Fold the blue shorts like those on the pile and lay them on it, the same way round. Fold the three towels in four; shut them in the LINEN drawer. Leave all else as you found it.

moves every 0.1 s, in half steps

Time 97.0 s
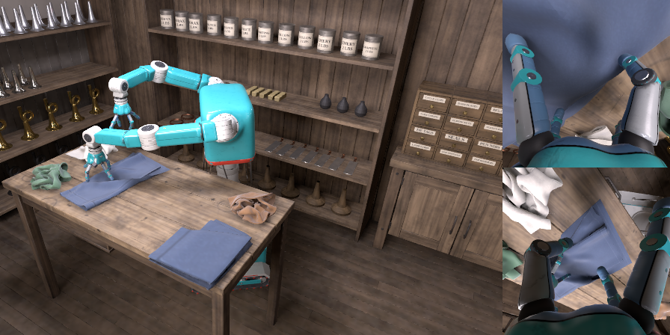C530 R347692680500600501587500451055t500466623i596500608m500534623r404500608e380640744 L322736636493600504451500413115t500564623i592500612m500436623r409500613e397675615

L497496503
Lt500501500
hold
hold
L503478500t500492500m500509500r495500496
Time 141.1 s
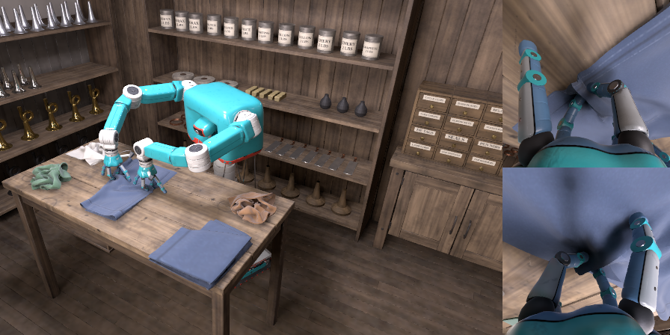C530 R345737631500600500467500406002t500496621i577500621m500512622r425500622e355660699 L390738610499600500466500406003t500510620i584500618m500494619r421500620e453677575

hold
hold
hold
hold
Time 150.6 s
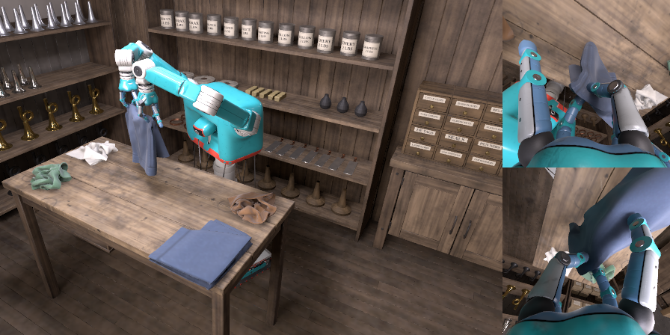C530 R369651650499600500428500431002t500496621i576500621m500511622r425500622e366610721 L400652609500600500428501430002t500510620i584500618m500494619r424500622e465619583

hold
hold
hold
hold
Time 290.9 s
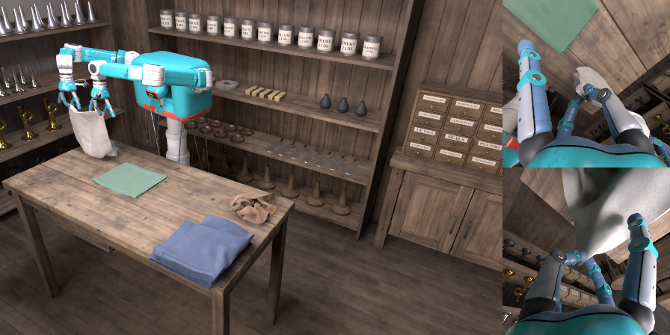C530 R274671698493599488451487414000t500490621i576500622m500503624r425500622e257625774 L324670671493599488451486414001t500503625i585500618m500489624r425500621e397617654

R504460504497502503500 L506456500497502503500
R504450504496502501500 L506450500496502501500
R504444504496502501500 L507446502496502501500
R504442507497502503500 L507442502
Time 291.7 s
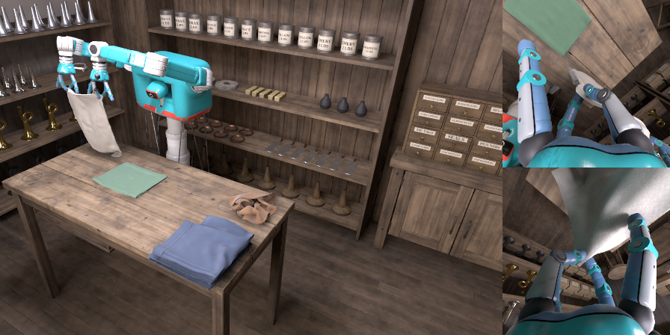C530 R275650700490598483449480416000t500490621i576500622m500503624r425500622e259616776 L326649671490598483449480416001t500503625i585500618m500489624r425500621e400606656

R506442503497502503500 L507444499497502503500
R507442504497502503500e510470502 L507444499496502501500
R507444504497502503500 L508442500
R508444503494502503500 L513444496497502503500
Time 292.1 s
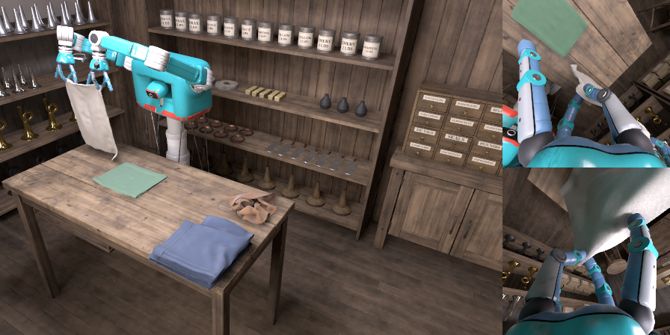C530 R276638701488597481449477417000t500490621i576500622m500503624r425500622e261610776 L328637670488597481448478417001t500503625i585500618m500489624r425500621e402600659

R516446496496502501500 L517448489497502503500
R523448492497502503500 L523450484496502501500
R527452488497502503500 L527452482
R529454487 L529456481499502501500
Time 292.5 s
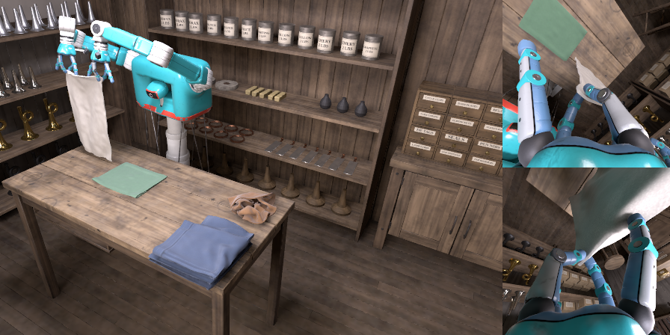C530 R280627699486597478448474419000t500490621i576500622m500503624r425500622e264606772 L332626667487597479447475419001t500503625i585500618m500489624r425500621e406596659

R533456485499502501500e525466480 L530458480499502501500
R534456484497504503500e529458484 L532458476499502501500e534476498
R534456484e529464481 L533458477496502501500e537470504
R533456485499502501500e528472477 L532458478e532476502
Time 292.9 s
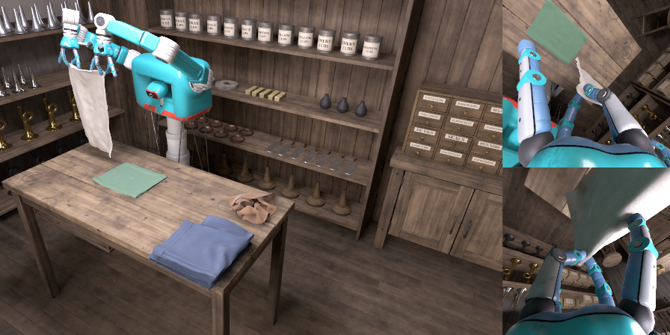C530 R287618695485596477447472420000t500490621i576500622m500503624r425500622e270598768 L338618661485596478447473420001t500503625i585500618m500489624r425500621e413591658

R532456484499502501500e532468481 L530458480499502501500e528484501
R533458483496502501500e534462487 L530458477499502501500e530480502
R534456484496502501500e534468484 L532458476e531476507
R533454485497502503500e533472480 L532456478497502503500e530478505
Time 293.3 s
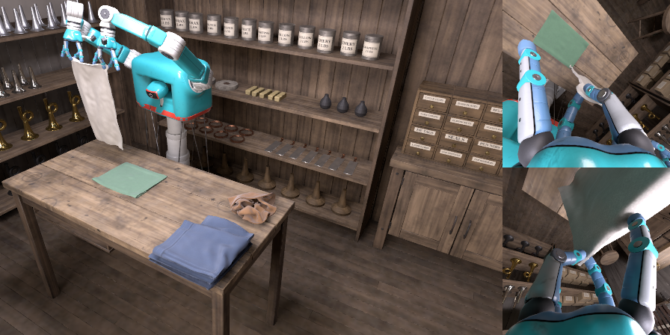C530 R294609691484596475446471421000t500490621i576500622m500503624r425500622e277591764 L345609656484596477446472421001t500503625i585500618m500489624r425500621e419586659

R532458484499502501500e537470481 L530458480e527486502
R529462484499502501500e539468488 L528462480497502500500e522484506
R524466488499502501500 L525466482497502500500e521482511
R519472494 L520472489e517486509
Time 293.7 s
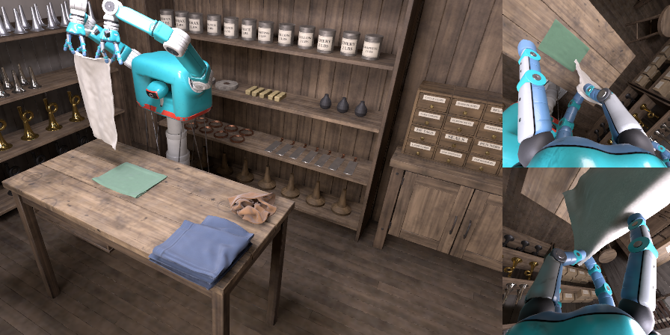C530 R300602688483595475445469422000t500490621i576500622m500503624r425500622e285585760 L350602652483595475445470422001t500503625i585500618m500489624r425500621e425583661

R514480498499502501500 L514480492
R507488499
hold
L501498501
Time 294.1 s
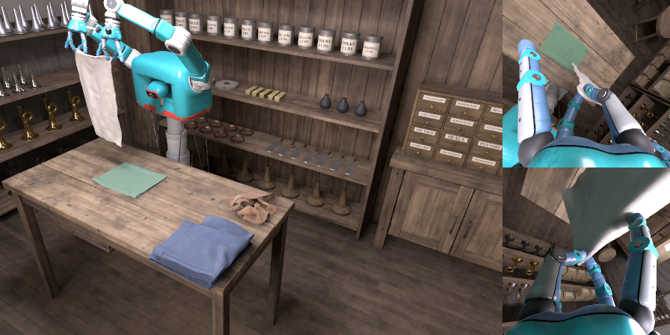C530 R302599687482595474444469423000t500490621i576500622m500503624r425500622e288584759 L352599650483595475445470422001t500503625i585500618m500489624r425500621e426582661

R500498503
hold
hold
hold
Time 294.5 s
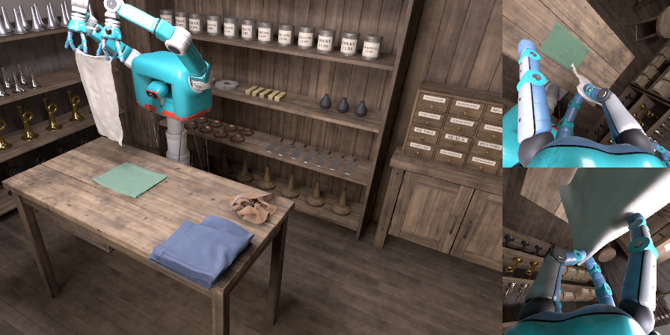C530 R302599687482595474444469423000t500490621i576500622m500503624r425500622e288584759 L352599650483595475445470422001t500503625i585500618m500489624r425500621e426582661

hold
hold
hold
hold
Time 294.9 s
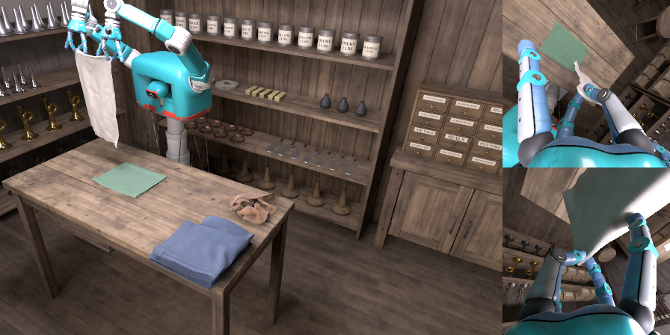C530 R302599687482595474444469423000t500490621i576500622m500503624r425500622e287584759 L352599650483595475445470422001t500503625i585500618m500489624r425500621e426582661

hold
hold
hold
hold
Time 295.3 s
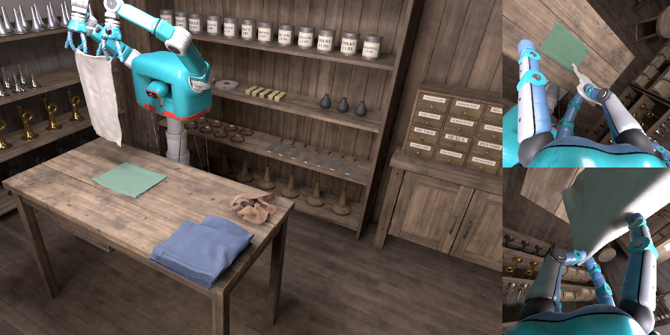C530 R302599687482595474444469423000t500490621i576500622m500503624r425500622e287584759 L352599650483595475445470422001t500503625i585500618m500489624r425500621e426582661

hold
hold
hold
hold
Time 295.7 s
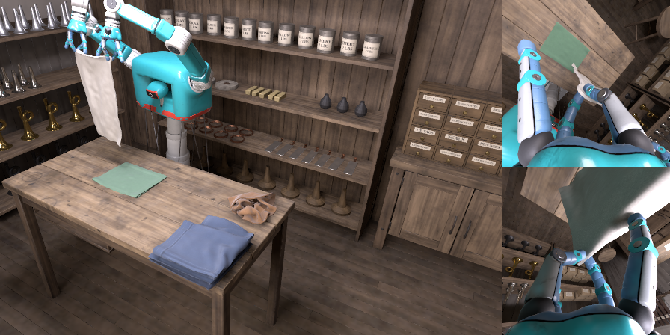C530 R302599687482595474444469423000t500490621i576500622m500503624r425500622e287584759 L352599650483595475445470422001t500503625i585500618m500489624r425500621e426582661

hold
hold
hold
hold
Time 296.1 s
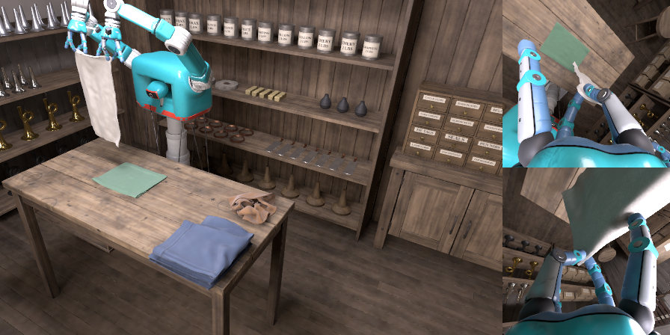C530 R302599687482595474444469423000t500490621i576500622m500503624r425500622e287584759 L352599650483595475445470422001t500503625i585500618m500489624r425500621e426582661

hold
hold
hold
hold
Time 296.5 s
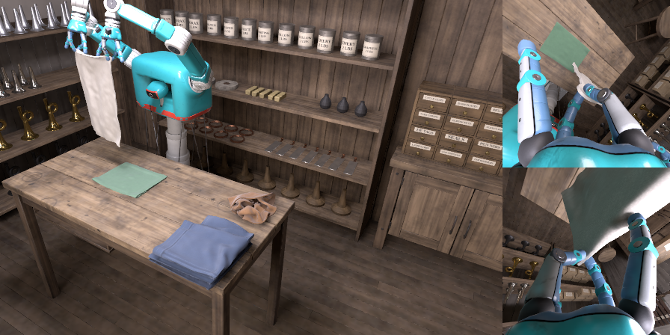C530 R302599687482595474444469423000t500490621i576500622m500503624r425500622e287584759 L352599650483595475445470422001t500503625i585500618m500489624r425500621e426582661

hold
hold
hold
hold
hold
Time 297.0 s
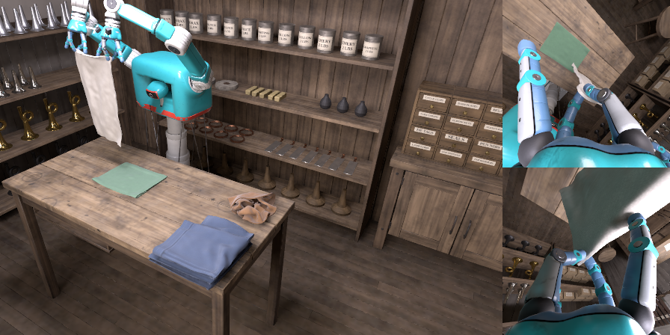C530 R302599687482595474444469423000t500490621i576500622m500503624r425500622e287584759 L352599650483595475445470422001t500503625i585500618m500489624r425500621e426582661

hold
hold
hold
hold
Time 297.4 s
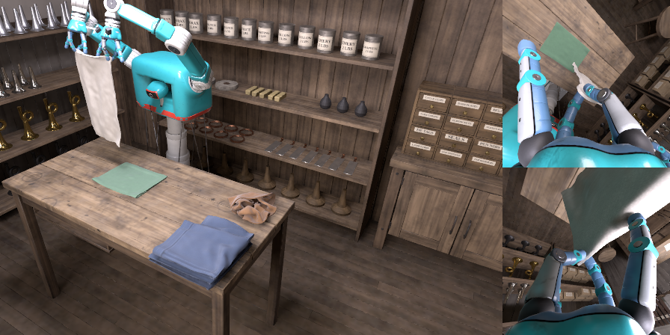C530 R302599687482595474444469423000t500490621i576500622m500503624r425500622e287584759 L352599650483595475445470422001t500503625i585500618m500489624r425500621e426582661

hold
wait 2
B500500502
B500500506
B500500513
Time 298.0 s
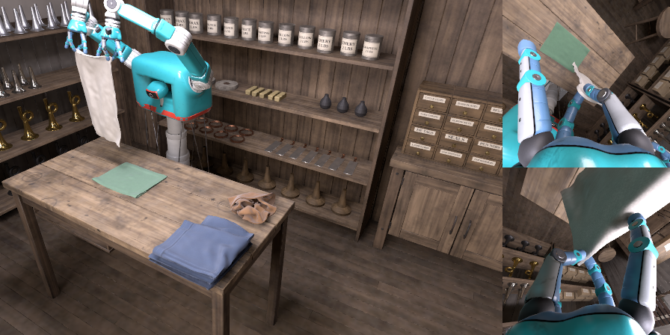C530 R302599686482595474445469423000t500490621i576500622m500503624r425500622e287584759 L352599650483595475445470422001t500503625i585500618m500489624r425500621e426582661

B500500520
B500501526
L504496502 B500502531
B500503536
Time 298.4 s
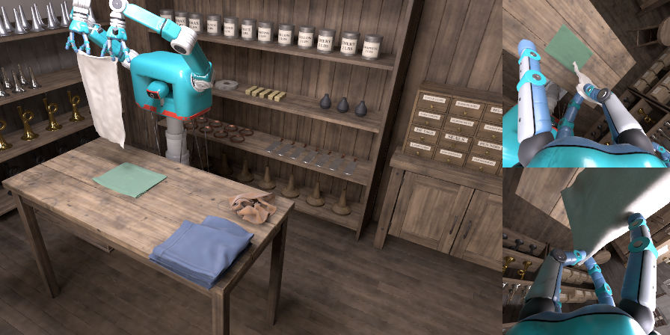C530 R307599681484595473450469419000t500490621i576500622m500503624r425500622e287584752 L360599648485595474451470419001t500504625i585500618m500489624r425500621e432582664

R501498499500498500500 B500504541
L503498500 B500505545
B500507550
B500508554
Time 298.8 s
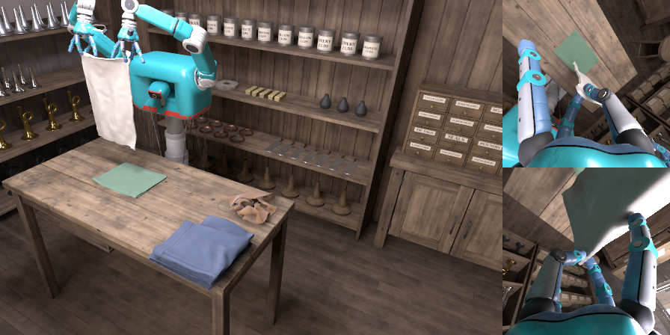C530 R318599670488595471462469413000t500490621i576500622m500503624r425500622e288584738 L374599645488595472462470413001t500504625i585500618m500489624r425500621e444582671

R500498500 L501498499 B500510558
B500512563
B500514566
B501516570
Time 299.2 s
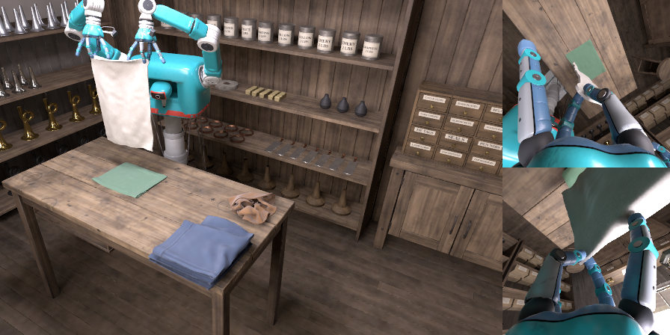C530 R334599659494595469479469407000t500490621i576500622m500503624r425500622e292584720 L394599644494595470479470407001t500503625i585500618m500489624r425500621e458582683

L501496501 B501519574
R501498499 B502521574
B503523578
B504526580
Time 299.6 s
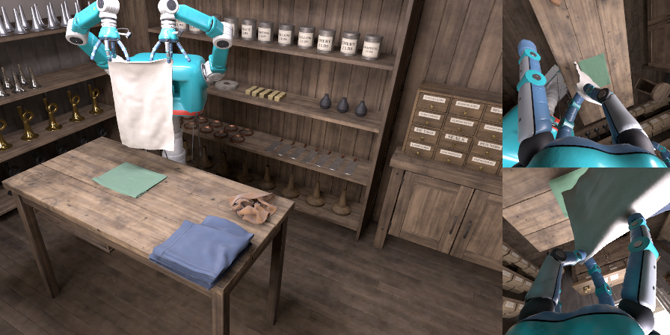C530 R358599648501595469502469405000t500490621i576500622m500503624r425500622e303584697 L420599649501595470501469405001t500503625i585500618m500489624r425500621e473582701

B505528575
B505531572
R499498501 B505533569
B504536566
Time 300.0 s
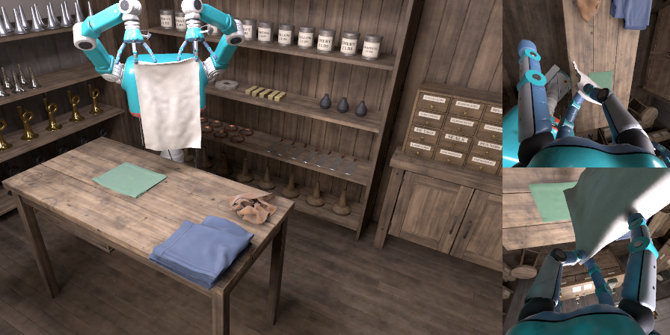C530 R387599642509595470527469409000t500490621i576500622m500503624r425500622e321584675 L446599658509595471526470409001t500503625i585500618m500489624r425500621e484582723

L501498501 B504539567
B503542564
B503544563
B503547561
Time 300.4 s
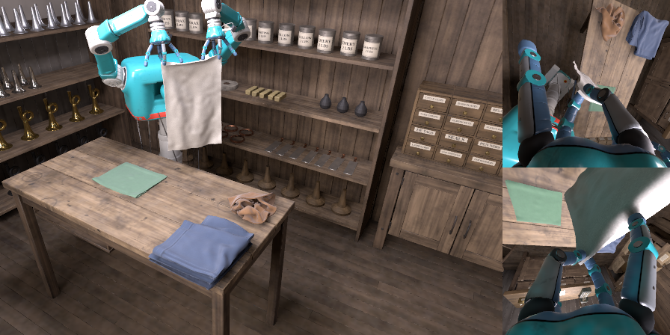C530 R416599642517595473549469419000t500490621i576500622m500503624r425500622e343584657 L469599673516595474549470418001t500503625i585500618m500489624r425500621e489582745

B502550560
B501552558
B501555554
B501558551
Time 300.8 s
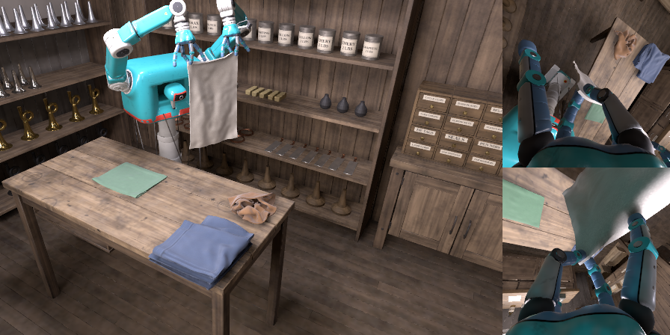C530 R441599649522595478567469432000t500490621i576500622m500503624r425500622e368584646 L486599691522595478567470432001t500503625i585500618m500489624r425500621e488582766

B501560548
R500498500 B500562546
L501498501 B500565541
B500567536
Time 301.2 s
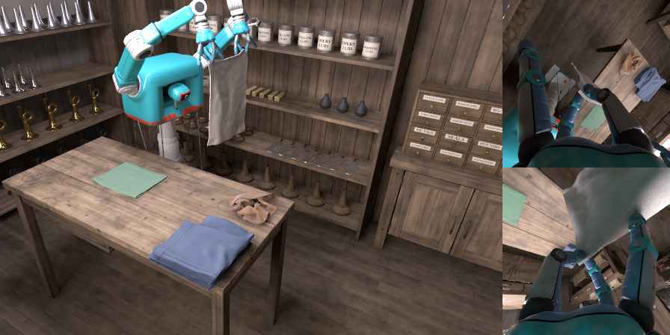C530 R462599658526595483579469447000t500490621i576500622m500503624r425500622e390584641 L497599709525595483579470446001t500503625i585500618m500489624r425500621e485582782

B499569532
B498571527
B498573522
B498575516
